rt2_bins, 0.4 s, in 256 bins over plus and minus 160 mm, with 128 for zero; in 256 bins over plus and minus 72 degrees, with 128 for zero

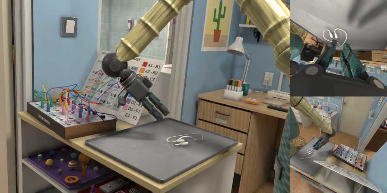R 527 -388 929, -68 -26 -68, 35 -94 0, 22. Base. Camera 329 594 1217, 25 -94 -23, -96 -27 8

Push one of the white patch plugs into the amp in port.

0 85 126 100 123 143 158 205 128 128 128
